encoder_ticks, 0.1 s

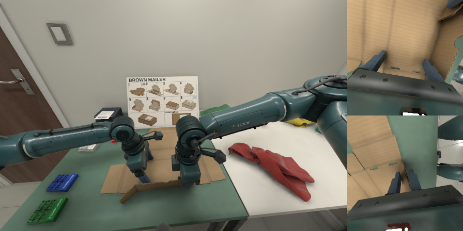R joints 106 27 -106 123 -83 76 3, 330 -63 43, 1 -1 -100, -100 -1 -1, 23. L joints 83 38 -89 114 87 -75 -13, 397 66 17, 1 -26 -97, -100 -2 0, 98. Torso joints 247. Base. Camera 117 -7 427, 85 -6 -52, -8 -100 0
3254,2355,842,3451,1103,2910,2084,23,2996,2483,1037,3346,3042,1196,1897,98,247,0,0,2048

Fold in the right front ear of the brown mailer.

3252,2343,847,3442,1106,2910,2086,7,2980,2483,1023,3348,3021,1212,1895,100,246,0,0,2048
